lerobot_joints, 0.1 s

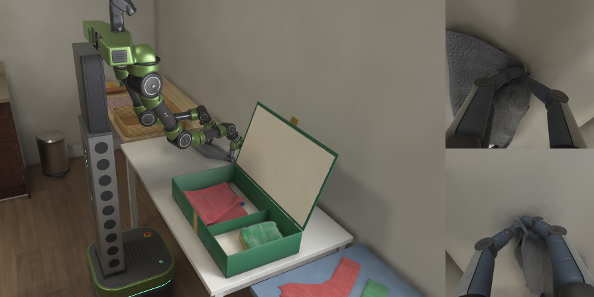R joints -16 24 63 -14 -49 -158, 661 -78 18, 1 0 -100, -100 2 -1, 1, tips 0 -5 145, 12 10 148, -12 16 144. L joints -5 14 79 -17 -57 -152, 614 203 18, -1 0 -100, 95 31 -1, 0, tips 0 9 145, 12 -6 146, -12 -6 146. Torso joints 678. Base. Camera -389 -1829 1185, 42 77 -47, 89 -46 5
{"right_j1.pos": -15.8, "right_j2.pos": 24.1, "right_j3.pos": 63.5, "right_j4.pos": -14.2, "right_j5.pos": -49.3, "right_j6.pos": -157.6, "right_grip.pos": 1, "right_thumb_x.pos": 0.0, "right_thumb_y.pos": -5.3, "right_thumb_z.pos": 145.3, "right_index_x.pos": 11.5, "right_index_y.pos": 9.9, "right_index_z.pos": 147.7, "right_middle_x.pos": -11.5, "right_middle_y.pos": 16.3, "right_middle_z.pos": 143.9, "left_j1.pos": -4.9, "left_j2.pos": 13.7, "left_j3.pos": 79.0, "left_j4.pos": -17.4, "left_j5.pos": -56.8, "left_j6.pos": -152.0, "left_grip.pos": 0, "left_thumb_x.pos": 0.0, "left_thumb_y.pos": 8.9, "left_thumb_z.pos": 144.8, "left_index_x.pos": 11.5, "left_index_y.pos": -6.1, "left_index_z.pos": 146.1, "left_middle_x.pos": -11.5, "left_middle_y.pos": -6.2, "left_middle_z.pos": 146.1, "t1.pos": 677.8, "forward.pos": 0.0, "left.pos": 0.0, "turn_left.pos": 0.0}

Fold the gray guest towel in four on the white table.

{"right_j1.pos": -15.9, "right_j2.pos": 24.2, "right_j3.pos": 62.8, "right_j4.pos": -14.4, "right_j5.pos": -48.7, "right_j6.pos": -157.3, "right_grip.pos": 0, "right_thumb_x.pos": 0.0, "right_thumb_y.pos": 24.4, "right_thumb_z.pos": 125.9, "right_index_x.pos": 11.5, "right_index_y.pos": -17.5, "right_index_z.pos": 133.5, "right_middle_x.pos": -11.5, "right_middle_y.pos": -0.8, "right_middle_z.pos": 137.4, "left_j1.pos": -4.8, "left_j2.pos": 13.8, "left_j3.pos": 78.3, "left_j4.pos": -17.3, "left_j5.pos": -56.5, "left_j6.pos": -151.9, "left_grip.pos": 0, "left_thumb_x.pos": 0.0, "left_thumb_y.pos": -19.8, "left_thumb_z.pos": 126.7, "left_index_x.pos": 11.5, "left_index_y.pos": 16.1, "left_index_z.pos": 134.0, "left_middle_x.pos": -11.5, "left_middle_y.pos": 16.8, "left_middle_z.pos": 133.7, "t1.pos": 677.2, "forward.pos": 0.0, "left.pos": 0.0, "turn_left.pos": 0.0}
